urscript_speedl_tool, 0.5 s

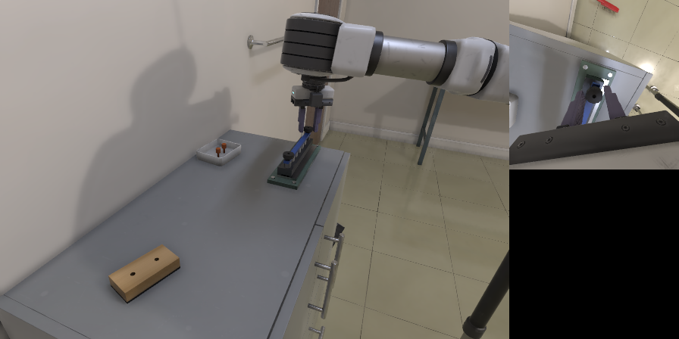R 171 341 898, 0 100 0, 99 0 15, 34. Base. Camera 419, 2 48 88, 100 -3 0

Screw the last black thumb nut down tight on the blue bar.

speedl(in_tool([0.000, 0.000, 0.000, 0.00, 0.00, -1.95]), a=5)
rq_move(177)
set_base([0.000, 0.000, 0.000])
